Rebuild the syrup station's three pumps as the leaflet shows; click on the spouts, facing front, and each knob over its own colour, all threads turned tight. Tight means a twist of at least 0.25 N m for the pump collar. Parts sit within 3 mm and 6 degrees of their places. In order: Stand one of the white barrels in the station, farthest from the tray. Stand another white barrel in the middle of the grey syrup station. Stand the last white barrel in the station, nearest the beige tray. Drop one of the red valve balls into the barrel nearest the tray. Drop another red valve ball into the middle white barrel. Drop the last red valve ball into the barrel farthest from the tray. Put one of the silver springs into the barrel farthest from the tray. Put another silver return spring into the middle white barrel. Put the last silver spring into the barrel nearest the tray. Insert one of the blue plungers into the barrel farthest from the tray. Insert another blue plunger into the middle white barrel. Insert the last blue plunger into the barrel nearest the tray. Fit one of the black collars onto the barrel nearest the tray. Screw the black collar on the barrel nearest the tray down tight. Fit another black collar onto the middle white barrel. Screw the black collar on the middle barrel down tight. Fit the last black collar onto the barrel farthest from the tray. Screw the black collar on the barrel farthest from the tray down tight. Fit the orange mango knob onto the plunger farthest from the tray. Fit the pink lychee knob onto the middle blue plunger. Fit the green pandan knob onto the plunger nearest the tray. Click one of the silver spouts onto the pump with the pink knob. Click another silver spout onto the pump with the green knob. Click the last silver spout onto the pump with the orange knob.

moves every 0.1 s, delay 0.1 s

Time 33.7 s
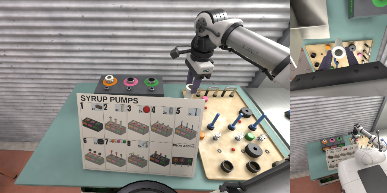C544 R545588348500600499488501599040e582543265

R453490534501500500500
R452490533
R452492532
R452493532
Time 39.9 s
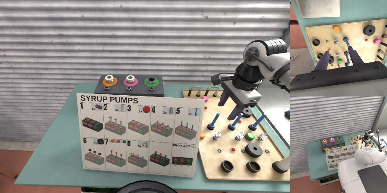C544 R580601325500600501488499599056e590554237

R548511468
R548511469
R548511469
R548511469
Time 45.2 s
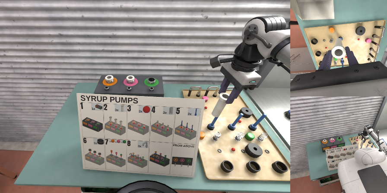C544 R574589336500600500488500599040e587548249

R455494536
R455493536
R455493535
R456494535
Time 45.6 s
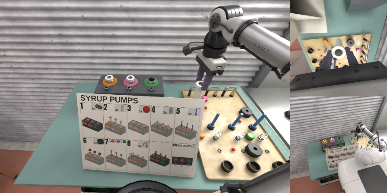C544 R556587351500600500488500599040e582544266

R455494536
R455494536
R455494535
R455494535
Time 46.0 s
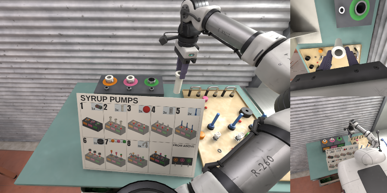C544 R537584366500600499488501599040e573541284

R455494536
R456495535
R462497531
R470498524
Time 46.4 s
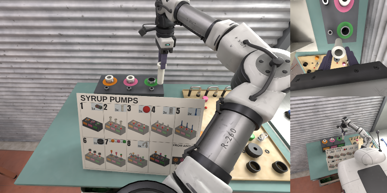C544 R519582380500600499488501599040e559541301

R483499514
hold
hold
hold
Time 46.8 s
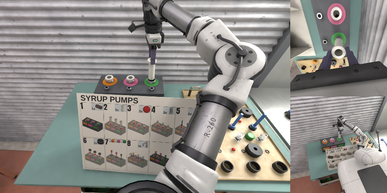C544 R510581387501600500488500599040e551541308

hold
hold
R500501500
R500503500
R500507500
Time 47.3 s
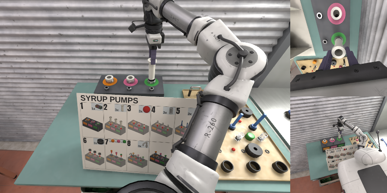C544 R510581387500600500488500599040e551541308

R501509500
R501506500
R500502500
hold
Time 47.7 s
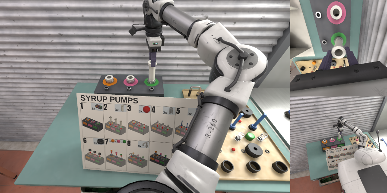C544 R511584387500600500488500599040e552543308

hold
R500511500
R500523500
R500532500
R500533500
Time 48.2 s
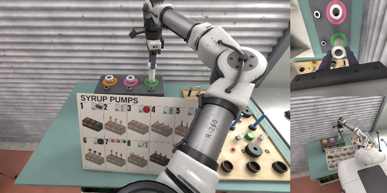C544 R511589387501600500488500599040e553545308

R500533500
R501532501
R500525500
R500518500500500500516
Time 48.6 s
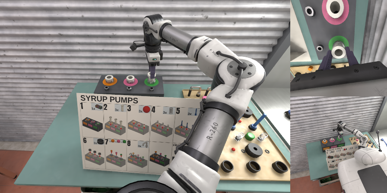C544 R510602387500600500488500599040e556550309

R499509500
R500503500
hold
hold
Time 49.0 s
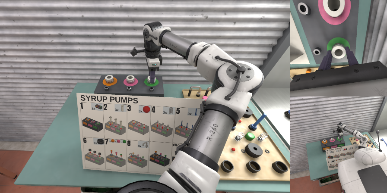C544 R511607387500600500488500599040e557553309

hold
hold
hold
R501484500
R504469499
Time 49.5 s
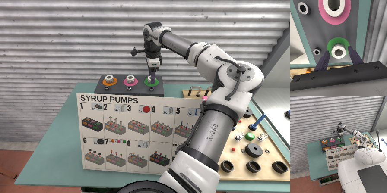C544 R511607387500600500488500599056e557553309

R514469498
R528484496500500500474
R543501494e520498482
R552513491
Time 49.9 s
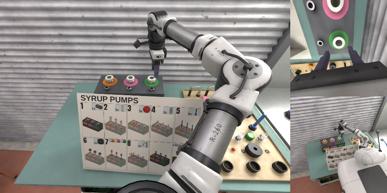C544 R516597386500600500488500599056e558549306

R555518489
R555519488
R555519487
R555519486
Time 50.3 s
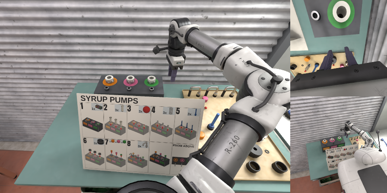C544 R538604382500600500488500599030e569551297

R554519484
R554519483
R553519481
R552519480
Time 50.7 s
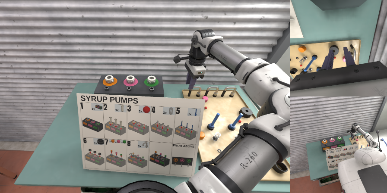C544 R560611376500600500488500599030e578556287

R552518479
R551519478
R551519476
R551519475
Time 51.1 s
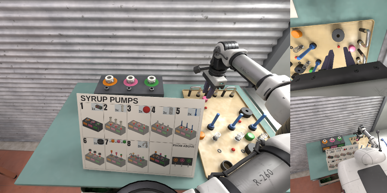C544 R582619367500600500488500599030e584561276

R550518474
R549518473
R548519472
R547518471
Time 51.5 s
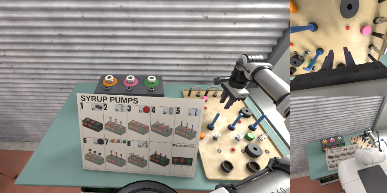C544 R602627356500600500488500599030e589565267

R540516474
R532513478
R518507488
R507502495
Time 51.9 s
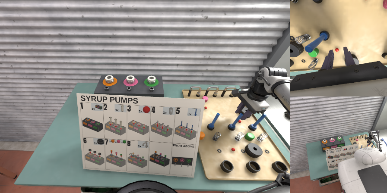C544 R619633346500600500488500599030e591570260

R500500500
hold
R500501500
R500509501
R499517502
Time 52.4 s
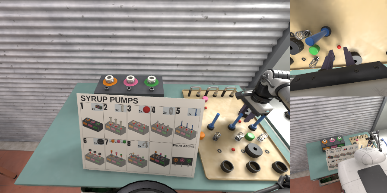C544 R621634345500600500488500599030e591570259

R499521501
R500517501500501500470
R500511500
R500505500
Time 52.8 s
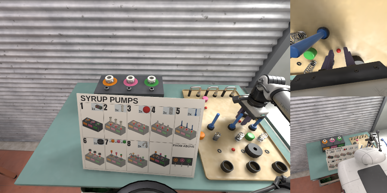C544 R620641345500600500488500599030e592574259

hold
R500500500
hold
hold
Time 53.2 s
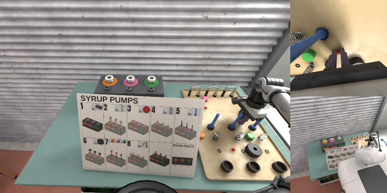C544 R620643345500600500489500599012e592574260

hold
hold
R498484500
R494469502
R482463507
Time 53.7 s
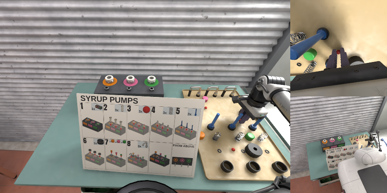C544 R620639345500600500489500599011e591573259

R469470512
R457478516
R452484519
R449486520
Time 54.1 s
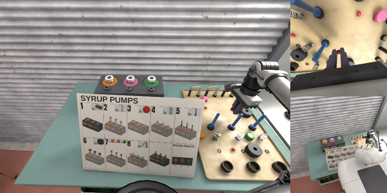C544 R606627350500600500489500599011e590566260

R449486519
R449486519
R449486519
R449486520
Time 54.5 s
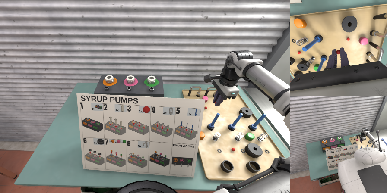C544 R586621358500600500489500599011e588562267

R449487520
R449486520
R449486519
R449486519
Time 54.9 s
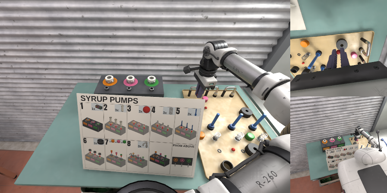C544 R565616366500600500489500599011e584558276

R449486519500499500500
R449486520
R449487520
R449487520
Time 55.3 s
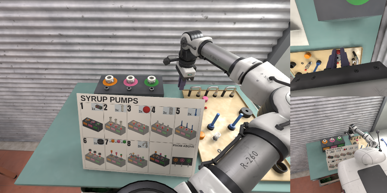C544 R544610374500600500488500599011e576554288

R449486520
R449486519
R450488519
R456492517501500501500
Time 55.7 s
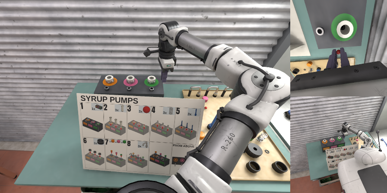C544 R523604382500600500488500599011e566552300

R465495513
R481498507
hold
R500500500
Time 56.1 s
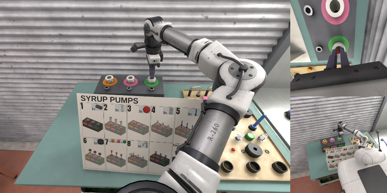C544 R511603387500600500488500599011e557551308

hold
hold
R500504501
R500507501500500500512
R500506500
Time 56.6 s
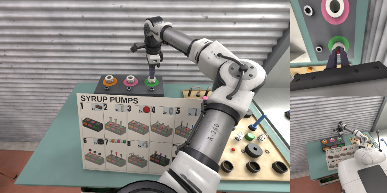C544 R511603387500600500488499599011e557551308

hold
R500500500
hold
hold
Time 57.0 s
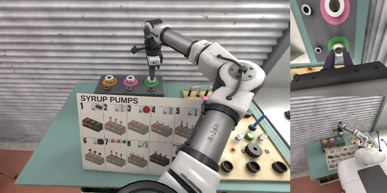C544 R511604387500600500488499599023e557552308

hold
hold
hold
hold
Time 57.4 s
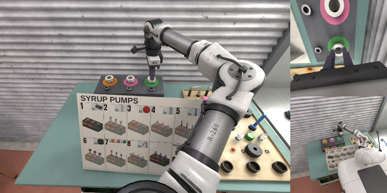C544 R511605387500600500488499599023e557552308

R505493499
R512488497
R523494494
R531506492500500499506
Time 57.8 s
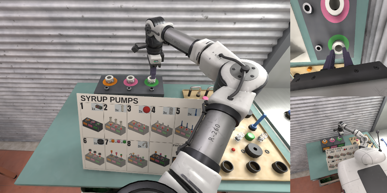C544 R513602386500600501488499599023e558551307

R539516490e521504482
R545520489e524506478
R548522488
R548523487
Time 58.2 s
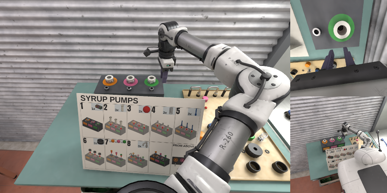C544 R528607382500600501488499599029e566552300

R548523488
R548522488
R548522488
R548522488
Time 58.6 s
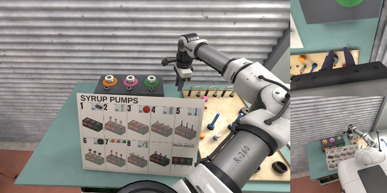C544 R547616377500600501488499599029e575557291

R548523488
R548523488
R548522488
R547521488
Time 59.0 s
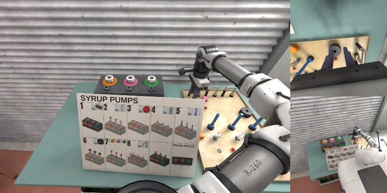C544 R567625373500600500488500599029e582562283

R541518490
R531515492
R518508496
hold
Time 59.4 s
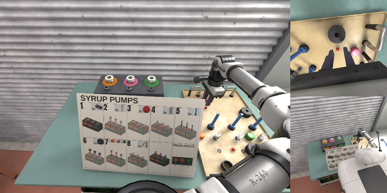C544 R584633368500600500488500599029e585567278

hold
hold
R499509499
R499518498
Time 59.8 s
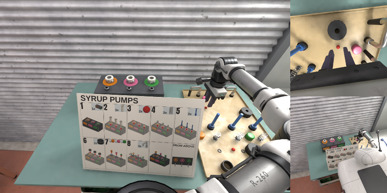C544 R586634368500600500488500599029e585568277

R500522499
R500518500
R500511500
hold
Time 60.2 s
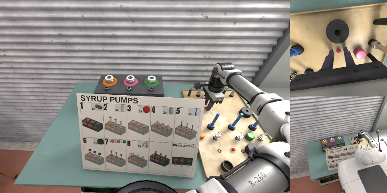C544 R585641368500600500488500599029e586571277

hold
R500500500500500500470
hold
R500501500
hold
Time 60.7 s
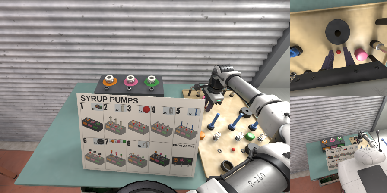C544 R585642368500600500488500599027e586572277

hold
hold
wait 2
R496485501
R491470502
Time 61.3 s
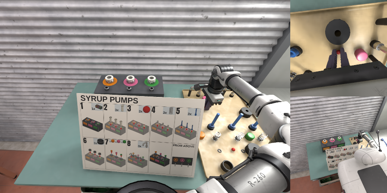C544 R585642368500600500488500599011e586572277

R477463504
R463468507
R454473509
R451476510
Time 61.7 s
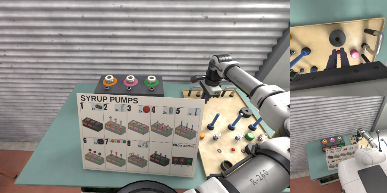C544 R577630369501600501488499599011e584565279

R450477509
R450477510
R450477510
R450477510
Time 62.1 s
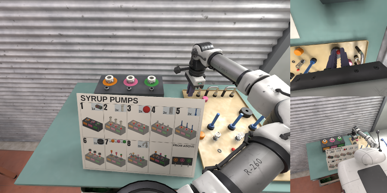C544 R557620373501600501488500599011e580559285

R450477509
R450477510
R450478510
R450480510
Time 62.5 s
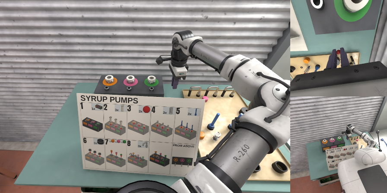C544 R536610377500600500488500599011e572554294

R449483510
R447486510
R446490510
R446495511
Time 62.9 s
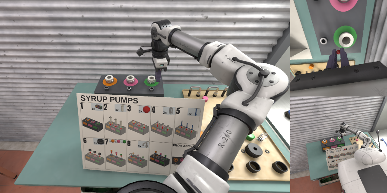C544 R515603381500600500488500599011e562550303

R446499511500500501500
R447501511
R454502509
R464502507
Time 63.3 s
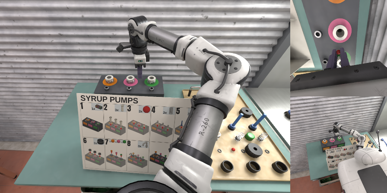C544 R493602385500600500488500599011e548549314

R480501504
R492500501
R500500500
hold
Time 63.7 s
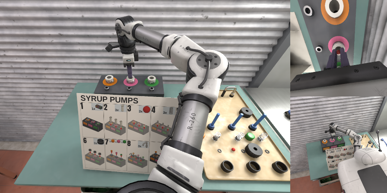C544 R483602387500600500488500599011e541550318

hold
hold
R500504500
R500507500500500500512
R500506500
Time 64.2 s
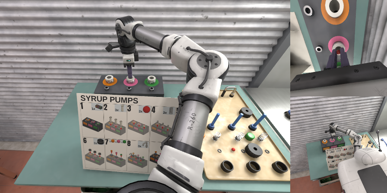C544 R483603387500600500488500599011e541550318

hold
R500500500
hold
hold
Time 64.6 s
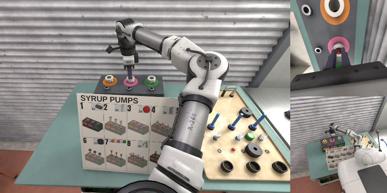C544 R483604387500600500488500599023e542551318

hold
hold
hold
hold
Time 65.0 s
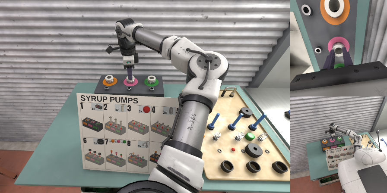C544 R483604387500600500488500599023e542551318

R501499500
R507491499
R515485497
R530488493
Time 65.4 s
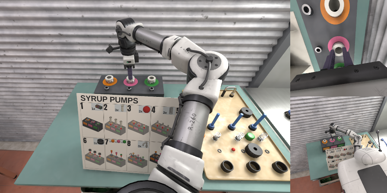C544 R484603387500600500488500599023e542550317

R543498488500500500506
R552504486e536496474
R554506484
R553506482
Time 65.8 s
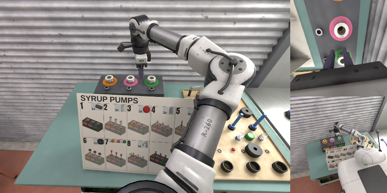C544 R500601383500600501488499599029e553548310

R553506480
R552506478
R551506477
R550506475
